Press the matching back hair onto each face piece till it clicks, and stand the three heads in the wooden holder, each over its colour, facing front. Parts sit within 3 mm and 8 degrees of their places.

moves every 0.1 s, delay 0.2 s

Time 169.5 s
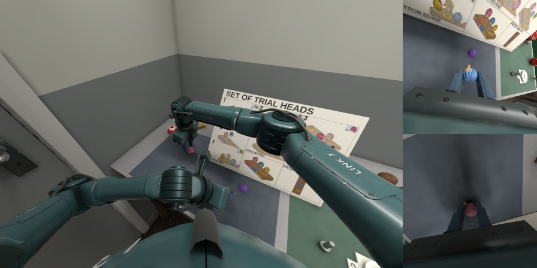C541 R483618352503600502554497584028e542554308 L520609298562574526572461442031e415593289

R501504500500500500492
R501507499
R501510499
R502514499
R502517499499500500500
R502519499
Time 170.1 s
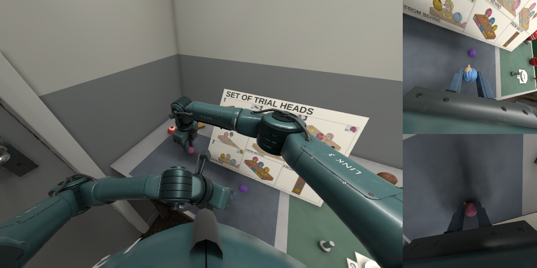C541 R483619352502600502554497584027e543554308 L520609298562574526572461442031e415593289

hold
R502519499
hold
R501517499
R501508499
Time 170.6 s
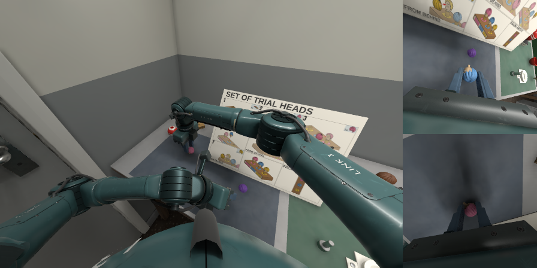C541 R483619353503600502554497584027e542555309 L520609298561574526572461442031e415593290

R500497499
R500488499
R500480499
R506481496
R513486493
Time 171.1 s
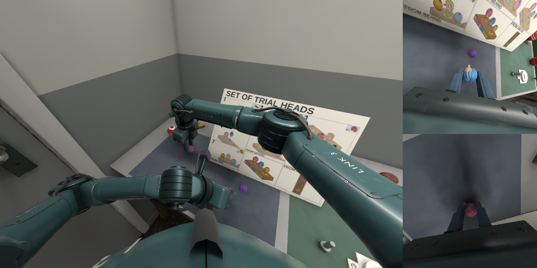C541 R483616352502600502554497584028e543553308 L520609298561574526572461443031e415593289

R514493493
R510498494
R505500497
hold
hold
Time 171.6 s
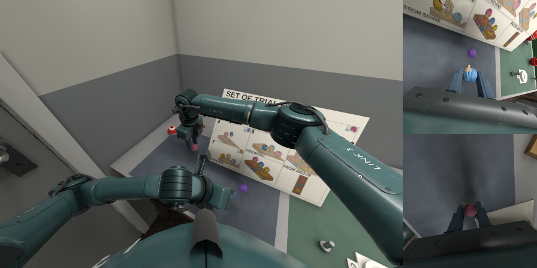C541 R488611349502600502554497584028e551550309 L520609297562574526572461442031e415593289

R500500500
R500498499500500500508
R498487496503499501500
R496473492507497502500
R498459488511496502500
R503453486514495503500
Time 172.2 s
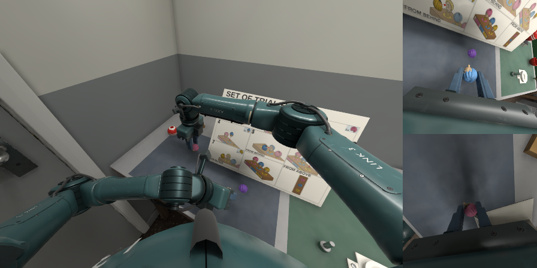C541 R488609348502600503553497584028e552549309 L520609297562574526572461443031e415593289

R513453487515494503500
R523456489515494503500
R534462491515494502500
R542468493515495502500
R548475496513495502500
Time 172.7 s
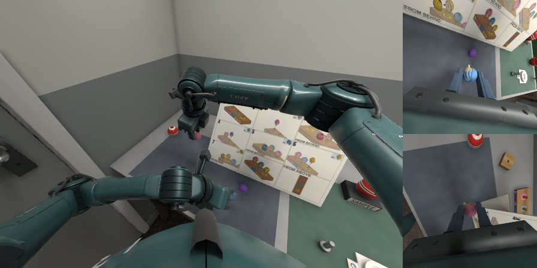C541 R494583342494595531546475585028e573535307 L520609297562574526572461442031e415593289

R550480498512496502500
R543486499510497501500
R533491499507498500500
R518497500
R507499501501499500500
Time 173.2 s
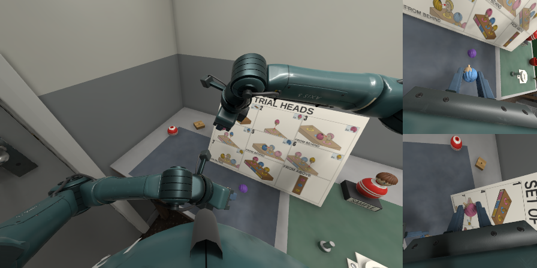C541 R516572341489586550541458581028e595533298 L520609298562574526572461442031e415593289

hold
hold
R500501500
B500500499
B500501496
B500502494
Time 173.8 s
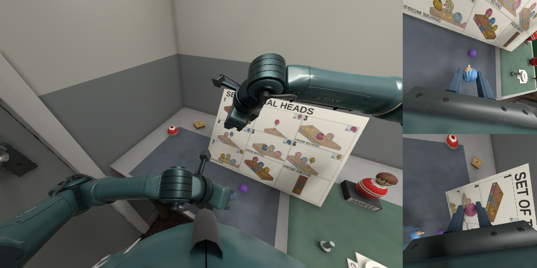C541 R521572341488584552540456580028e600533295 L520609298561574526572461443031e415593289

B500503491
B501503489
B501504487
R500500500 B501504486
B500504484
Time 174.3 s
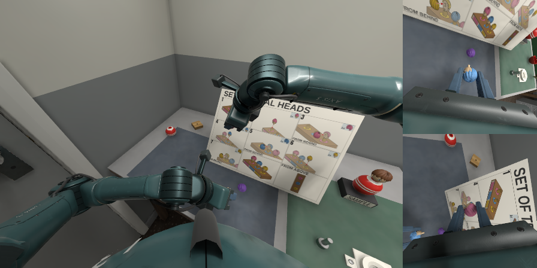C541 R521572341488584552540456580028e600533295 L520609298562574526572461442031e415593289

B500504483
B501505482
B501505482
B501505483
B501505484
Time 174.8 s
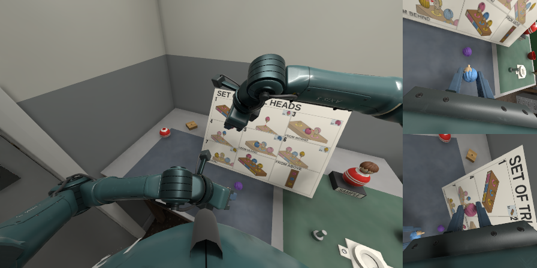C541 R521572341488584552540456580028e600533295 L520609298561574526572461442031e415593289

B501505484
B500504485
B500503487
B500503490
B501502492
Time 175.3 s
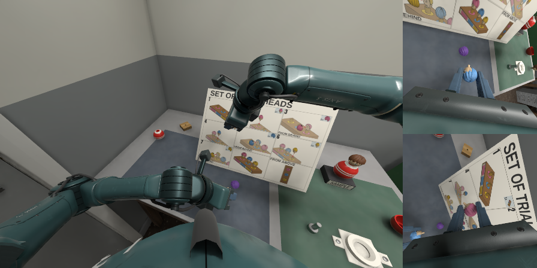C541 R521572341488584552540456580028e600533295 L520609297562574526572461443031e415593289

B500502495
B500501497
hold
B500500497
B500501495
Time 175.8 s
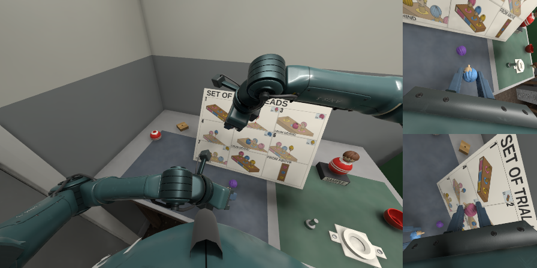C541 R521572341488584552540456580028e600533295 L520609297561574526572461443031e415593289

B501502492
B501503491
B501504488
B500504486
B500504485
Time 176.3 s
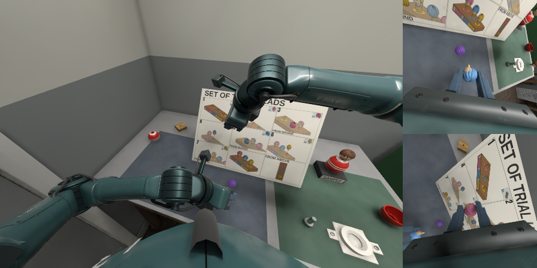C541 R521572341488584552540456580028e600533295 L520609297562574526572461443031e415593289

B500504484
B501505483
B501505482
B501505482
B501505483
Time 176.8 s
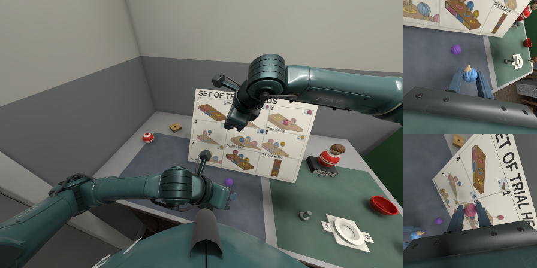C541 R521572341488584552540456580028e600533295 L520609298561574526572461443031e415593289

B501505484
B500504485
B500503486
B500503488
B501503490
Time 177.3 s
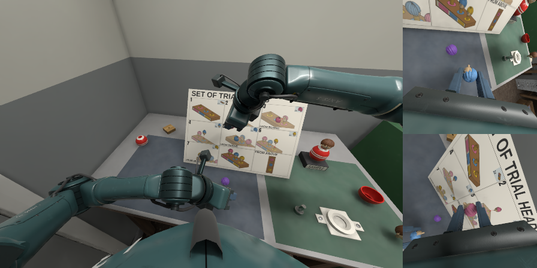C541 R521572341488584552540456580028e600533295 L520609297562574526572461443031e415593289

B501502493
B500501495
hold
B500501499
B500501498
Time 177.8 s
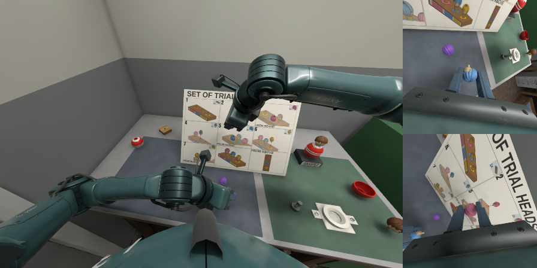C541 R521572341488584552540456580028e600533295 L520609297562574526572461443031e415593289

B500502494
B500502491
B501503489
B501504488
B501504486
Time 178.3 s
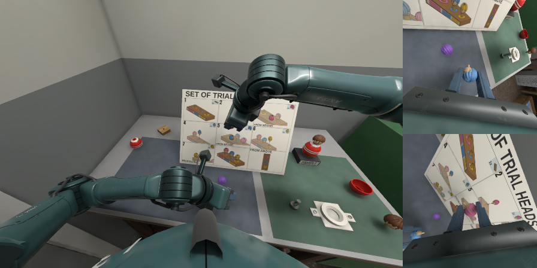C541 R521572341488584552540456580028e600533295 L520609298562574526572461442031e415593289

B500504484
B500504483
B501505483
B501505483
B501505483
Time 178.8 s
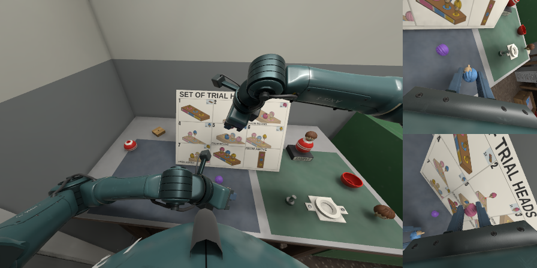C541 R521572341488584552540456580028e600533295 L520609298561574526572461443031e415593289

B501505483
B501505484
B500504485
B500503487
B500503489
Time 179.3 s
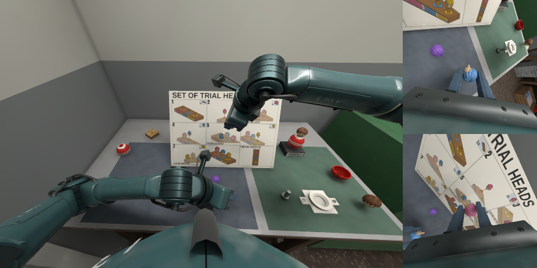C541 R521572341488584552540456580028e600533295 L520609297561574526572461443031e415593289

B501503491
B501502494
B500501497
B500500499
B500500498
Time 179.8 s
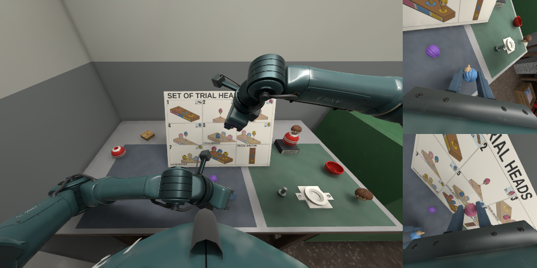C541 R521572341488584552540456580028e600533295 L520609298562574526572461443031e415593289

B500501495
B500502493
B500503491
B501503489
B501504486
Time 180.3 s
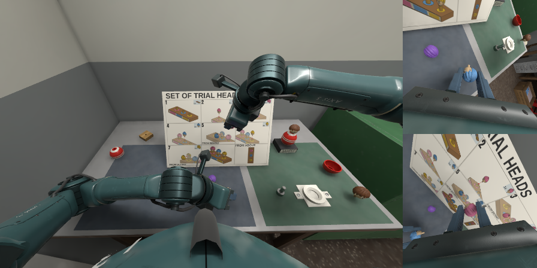C541 R521572341488584552540456580028e600533295 L520609298561574526572461442031e415593289

B501504484
B500505483
B500505483
B501505483
B501505483
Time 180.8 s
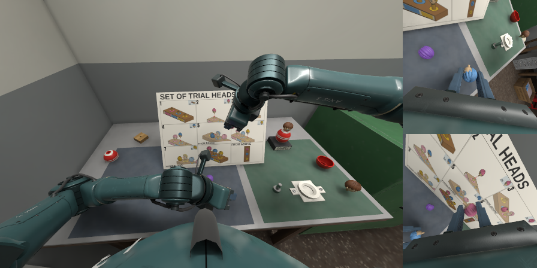C541 R521572341488584552540456580028e600533295 L520609298561574526572461443031e415593289

B501505483
B500504484
B500504485
B501504486
B501503488
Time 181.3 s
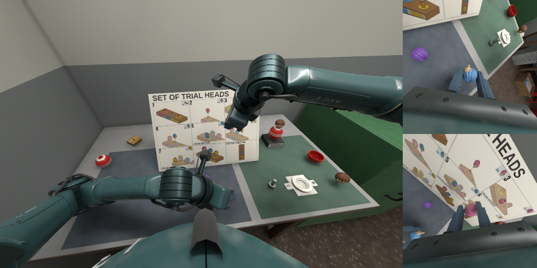C541 R521572341488584552540456580028e600533295 L520609298562574526572461442031e415593289

B501502491
B500502493
B500502496
B500501498
B500500498
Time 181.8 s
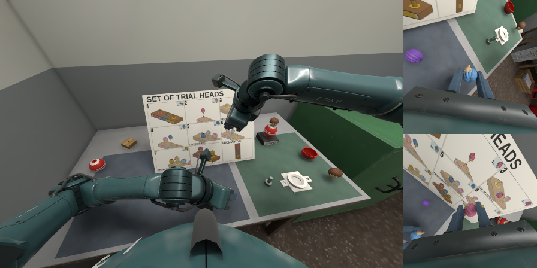C541 R521572341488584552540456580028e600533295 L520609298561574526572461442031e415593289

B500501496
B500502494
B500502492
B500503489
B501504487
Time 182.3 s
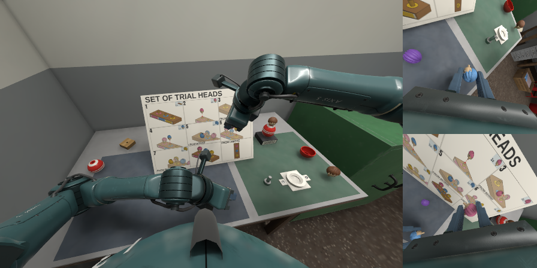C541 R521572341488584552540456580028e600533295 L520609298561574526572461443031e415593289

B501504485
B501504484
B500505483
B501505483
B501505483
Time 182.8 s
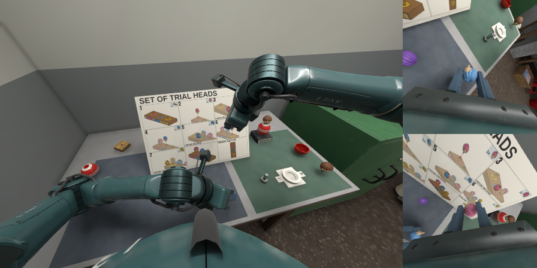C541 R521572341488584552540456580028e600533295 L520609297562574526572461443031e415593289

L500500500 B501505483
B500505483
B500504484
B501504486
B501503488
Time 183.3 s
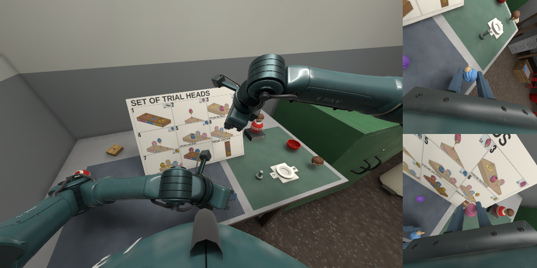C541 R521572341488584552540456580028e600533295 L520609297562574526572461442031e415593289

B501503489
B500502491
B500502494
hold
B500501498
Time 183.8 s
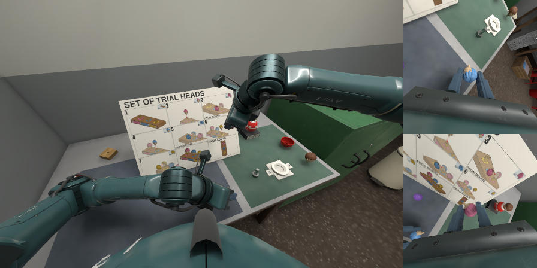C541 R521572341488584552540456580028e600533295 L520609297561574526572461443031e415593289

B500501495
B500502490
B501503489
B501503491
hold
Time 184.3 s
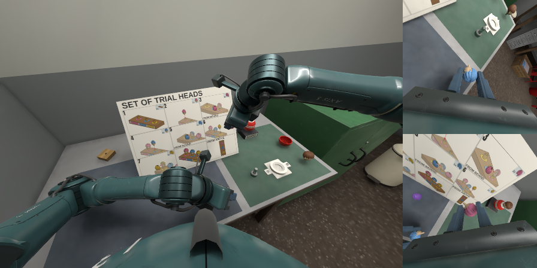C541 R521572341488584552540456580028e600533295 L520609297562574526572461442031e415593289

hold
hold
hold
L489492512
L478482525499499500500
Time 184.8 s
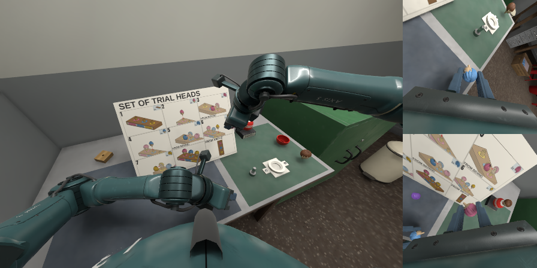C541 R521572341488584552540456580028e600533295 L520609297562574526572461442031e415593289

L467471535498498499500
L463464538498497498500
L461459537496494498500
L462457532493490497500
L465457527489486495500
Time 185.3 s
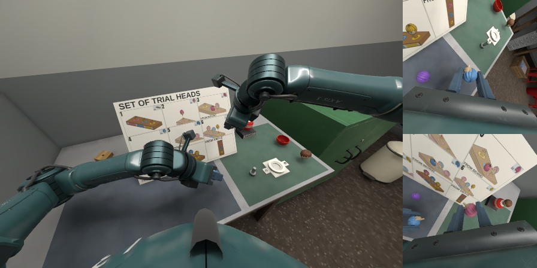C541 R521572341488584552540456580028e600533295 L508599310562574526573459445031e403582290

L467459524487482494500
L469460522485481494500
L469460520485480493500
L469459519485480493500
L468460519486479493500
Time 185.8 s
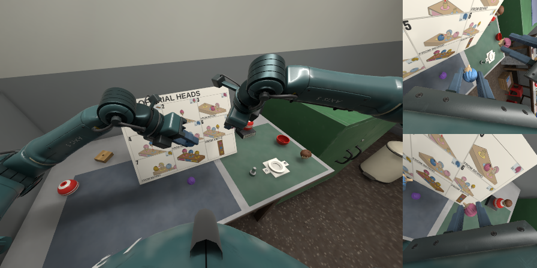C541 R521572341488584552540456580028e600533295 L489577325561574528579444475031e391569289

L468461519486479492500
L467462519486479492500
L465463520486480492500
L464465521487479491500
L462469523487479491500
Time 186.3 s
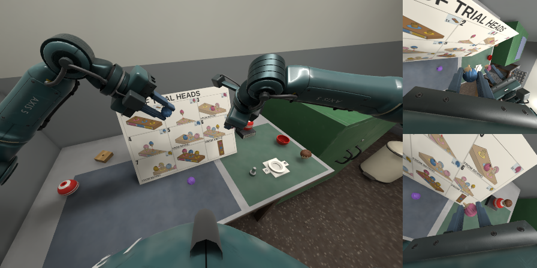C541 R521572341488584552540456580028e600533295 L472556335560573531571433521031e386559288

L459472525488479491500
L457479529489480490500
L455488532489481490500
L454501535490482491500
L455513536490483493500
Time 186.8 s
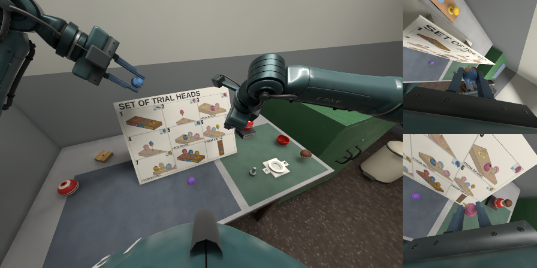C541 R521572341488584552540456580028e600533295 L452540347560571537544432558031e383552285

L460527535489485494500
L466538532488486495500
L473548528487485496500
L479552523486484496500
L486554519484484497500
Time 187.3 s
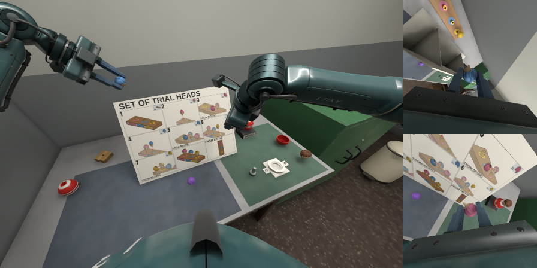C541 R521572341488584552540456580028e600533295 L430549365558571540516442580031e382554284

L492555515482483497500
L498553512482481497500
L501552509482480497500
L507551507482480498500
L511550506483482498500
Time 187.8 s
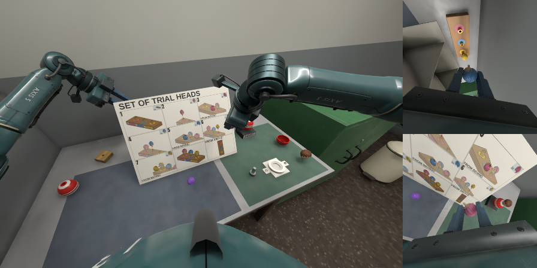C541 R521572341488584552540456580028e600533295 L423577374551579534485469594031e385560286

L517542506488488499500
L519532506494495500500
L513518504498499501500
hold
hold
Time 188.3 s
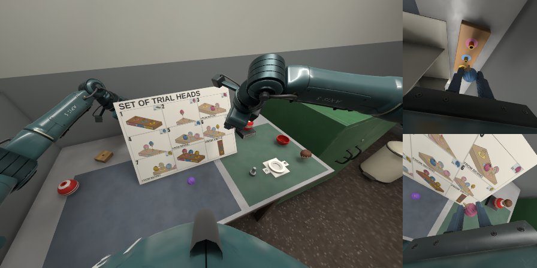C541 R521572341488584552540456580028e600533295 L430600377546585526461493592031e391567290

L500499499
hold
hold
L507502502
L514504505
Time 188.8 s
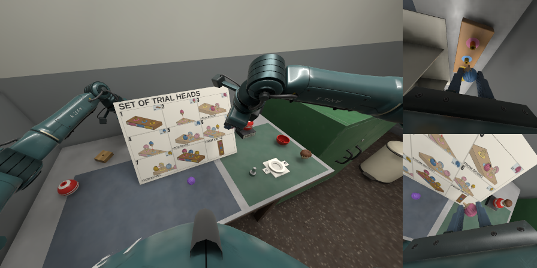C541 R521572341488584552540456580028e600533295 L431601377545585526461492592031e392567290

L518507506
L516509506
L513512504
L509514503499500501500
L505510501
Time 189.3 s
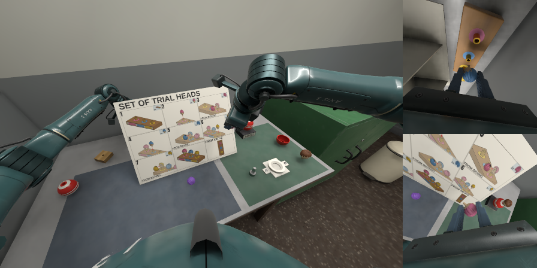C541 R521572341488584552540456580028e600533295 L438605380545586526461492592031e396568293

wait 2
L499500500
hold
L500501500
L500503500
L500505500
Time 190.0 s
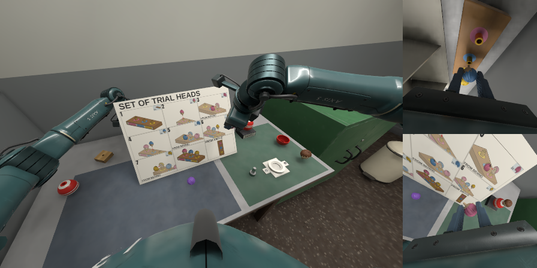C541 R521572341488584552540456580028e600533295 L439608380544586525461493592031e398569294

L500505500
L500505500499499501500
L500504501498499503500
L500504501498499503500
L500503500
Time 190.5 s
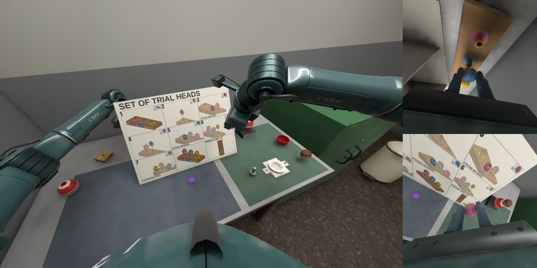C541 R521572341488584552540456580028e600533295 L439610380544586525461493592031e398570294

hold
L500501500
L500501500
hold
hold
L500502500
L500503500
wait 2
L500503500500500500511
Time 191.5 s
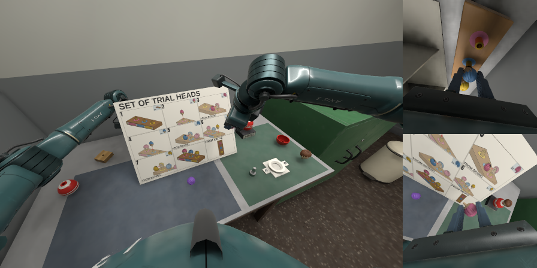C541 R521572341488584552540456580028e600533295 L439612381541588524460494592031e399570295

hold
hold
hold
hold
hold
R499501500498506506500 L496492498
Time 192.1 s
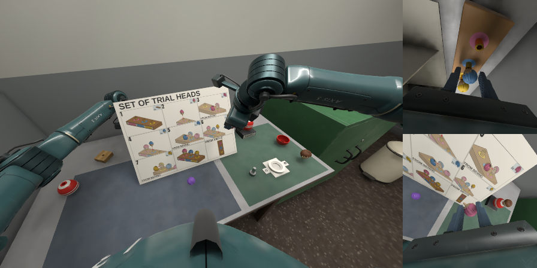C541 R521572341488584552540456580028e600533295 L439612380541588524460494592042e399570295

R497502499495513512500 L492482496
R495503499492519517500 L485468497500499500500
R493503499490522520500 L481458499
R492505499488524521500 L482447502503503499500
R490506499488524520500 L489440502506508499500
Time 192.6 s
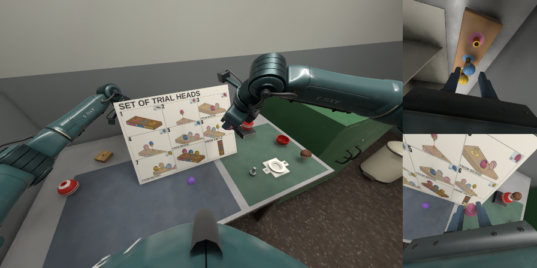C541 R519573341483586548562472573028e600536295 L435603379541588524460493591042e396568294

R489506499487524519500 L494436499509511500500
R488507498487524518500 L499436495510512501500
R488507499486524517500 L504438490509513502500e499479503
R487508499485524517500 L508440485509514502500e500480504
R487508499485524516500 L513444479510516503500
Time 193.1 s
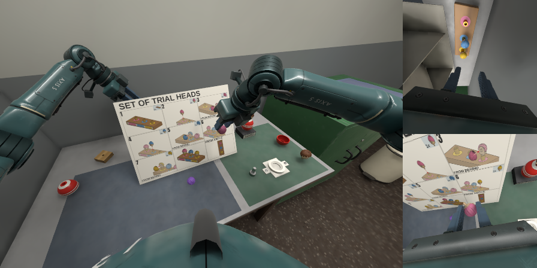C541 R514576340471588538591512540028e600542296 L431572379545584529474481595042e393555295

R487508498484524515500 L518450473510517503500
R486507499483524515500 L524459467510519504500
R487508499483525514500 L529470462510520505500
R487508499482524513500e494508503 L532483459510521505500
R488507499481524512500 L534494458511522505500
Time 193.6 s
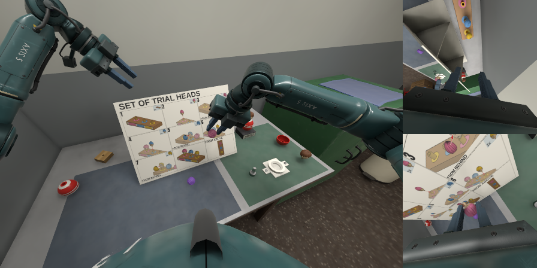C541 R507580340460588526590543491028e597548298 L440546365549582529505464593042e392547295

R488507499480524512500 L536506460511522505500
R489507498480524511500 L537516462512521504500
R490506498480524510500 L536524465513520504500
R491505499479523509500 L535529468515519503500
R493504499482519508500 L534534473516518503500
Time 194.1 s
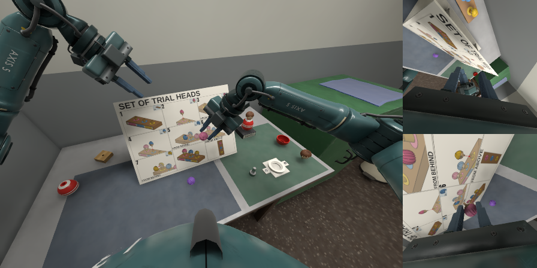C541 R501583339451586514565547440028e594553299 L458546345552581527542448574042e389550292

R495504500487514505500 L533537478518518503500
R497503500493508502500 L531538484520517503500
R498501500 L530537489523515502500
L528535496526514503500
L528531500526513503500
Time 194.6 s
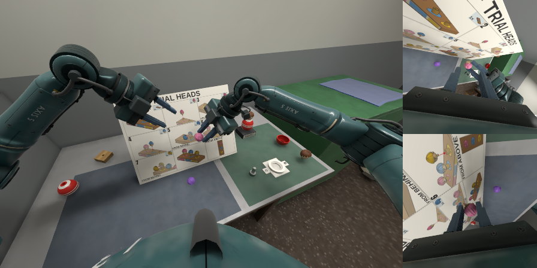C541 R498585339446584507542534416028e592556299 L475564333557574536564433537042e386562287

L528527500519508501500
L526522499509502499500
L516513499503499499500
L506504500
hold
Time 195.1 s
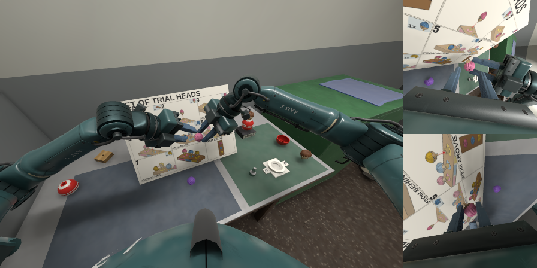C541 R498585339446584507542534416028e592556299 L489579332562562549569427505042e389574284

hold
R500500500500500501504 L502504503
L505508506
R500500500500500500500 L508511508
L509511510500499500500
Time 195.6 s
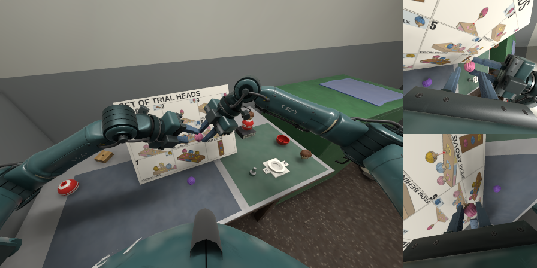C541 R498585339445583507542535416028e592557299 L491580333562561549569427505042e391576285

L511511510
L511511509
L509510508
L507508506
hold
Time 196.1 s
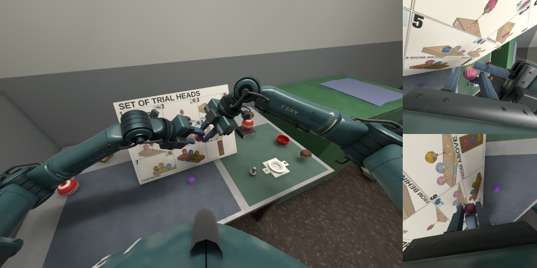C541 R498585339445583507542535416028e592557299 L496586338561562550569428505042e396579287

hold
hold
L500500500500500500495
hold
L500500500500500500495
L500500500500500500495
